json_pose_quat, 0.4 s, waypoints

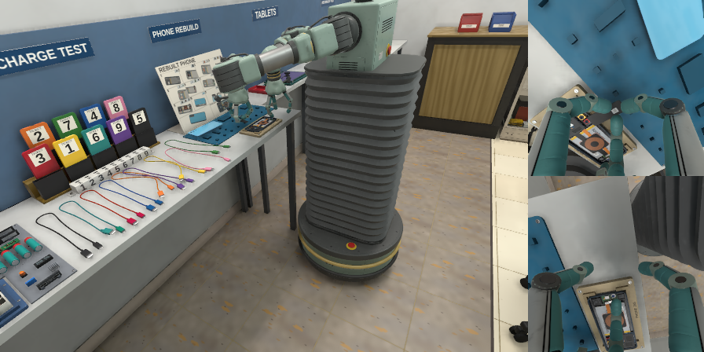R 344 105 843, -2 -11 -99, -74 67 -5, 73, tips 0 -45 147, 39 22 147, -38 23 147. L 457 260 837, 10 -2 -100, 99 -8 10, 16, tips 0 16 132, 14 -7 132, -14 -7 132. Base. Camera -328 1200 1310, 49 -68 -54, -84 -54 -8
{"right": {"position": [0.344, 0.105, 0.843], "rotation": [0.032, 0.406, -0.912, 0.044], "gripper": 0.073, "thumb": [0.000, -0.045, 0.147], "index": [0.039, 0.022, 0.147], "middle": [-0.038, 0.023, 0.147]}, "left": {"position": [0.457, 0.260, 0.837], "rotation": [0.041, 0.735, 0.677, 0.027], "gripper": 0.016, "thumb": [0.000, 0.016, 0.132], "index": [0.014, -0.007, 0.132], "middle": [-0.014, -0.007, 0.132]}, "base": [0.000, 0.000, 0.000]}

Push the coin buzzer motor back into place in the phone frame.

{"right": {"position": [0.340, 0.113, 0.847], "rotation": [0.042, 0.465, -0.884, 0.017], "gripper": 0.074, "middle": [-0.039, 0.023, 0.147]}, "left": {"gripper": 0.001, "thumb": [0.000, 0.014, 0.131], "index": [0.010, -0.006, 0.130], "middle": [-0.009, -0.005, 0.130]}}
